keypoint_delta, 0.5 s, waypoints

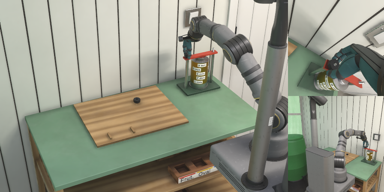R 193 906 1804, 0 100 -2, -19 2 98, 31, tips 13 18 105, 18 61 106, 3 61 105. Base. Camera 1096, 0 53 85, 100 1 0

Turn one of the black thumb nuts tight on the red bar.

R500497498548502538450500472t500495500i499505499m500505500 B500500500
